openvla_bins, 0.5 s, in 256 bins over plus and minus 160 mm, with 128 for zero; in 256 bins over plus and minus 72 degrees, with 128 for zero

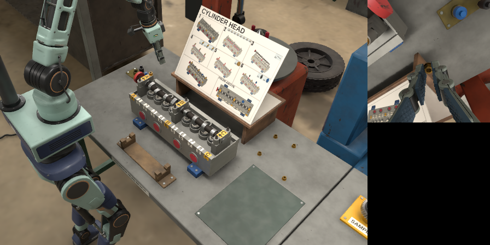R -100 -279 1566, 19 62 76, -40 -66 64, 13. Base. Camera 1120, 0 -70 -71

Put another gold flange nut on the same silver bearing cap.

84 159 53 128 118 117 0 128 128 128
